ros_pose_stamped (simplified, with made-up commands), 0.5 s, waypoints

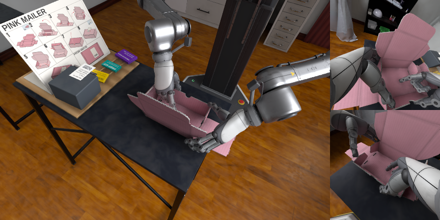R 588 -29 771, -36 32 -88, 92 27 -28, 29, tips 16 36 134, 21 114 133, 6 47 80, -11 44 71. L 668 87 797, -17 -83 -54, -94 -2 33, 104, tips 7 23 128, 25 -126 126, 6 -125 127, -11 -128 122. Base. Camera 1060 161 1308, -57 -28 -78, -52 85 7
right_pose: {position: {x: 0.5883, y: -0.0289, z: 0.7714}, orientation: {x: -0.602, y: -0.759, z: -0.012, w: 0.247}}
right_gripper: {position: 0.0288}
right_thumb: {thumb_x: 0.0161, thumb_y: 0.0355, thumb_z: 0.1337}
right_index: {index_x: 0.0206, index_y: 0.1142, index_z: 0.1334}
right_middle: {middle_x: 0.0062, middle_y: 0.0469, middle_z: 0.0801}
right_ring: {ring_x: -0.0112, ring_y: 0.0438, ring_z: 0.0711}
left_pose: {position: {x: 0.6676, y: 0.0872, z: 0.7966}, orientation: {x: 0.678, y: -0.556, z: 0.222, w: 0.428}}
left_gripper: {position: 0.1037}
left_thumb: {thumb_x: 0.0072, thumb_y: 0.0227, thumb_z: 0.1277}
left_index: {index_x: 0.0245, index_y: -0.1261, index_z: 0.1256}
left_middle: {middle_x: 0.0062, middle_y: -0.1250, middle_z: 0.1268}
left_ring: {ring_x: -0.0112, ring_y: -0.1278, ring_z: 0.1220}
base: {forward: 0.0000, left: 0.0000, turn_left: 0.000}

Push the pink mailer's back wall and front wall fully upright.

right_pose: {position: {x: 0.5835, y: -0.0292, z: 0.7575}, orientation: {x: -0.602, y: -0.753, z: 0.018, w: 0.266}}
right_gripper: {position: 0.0262}
right_thumb: {thumb_x: 0.0161, thumb_y: 0.0378, thumb_z: 0.1332}
right_index: {index_x: 0.0181, index_y: 0.1133, index_z: 0.1335}
right_ring: {ring_x: -0.0112, ring_y: 0.0438, ring_z: 0.0712}
left_pose: {position: {x: 0.6437, y: 0.0804, z: 0.7912}, orientation: {x: 0.667, y: -0.558, z: 0.263, w: 0.417}}
left_thumb: {thumb_x: 0.0058, thumb_y: 0.0161, thumb_z: 0.1302}
left_index: {index_x: 0.0245, index_y: -0.1214, index_z: 0.1276}
left_middle: {middle_x: 0.0062, middle_y: -0.1233, middle_z: 0.1277}
left_ring: {ring_x: -0.0112, ring_y: -0.1218, ring_z: 0.1260}
base: {forward: -0.0001, left: -0.0001, turn_left: 0.000}
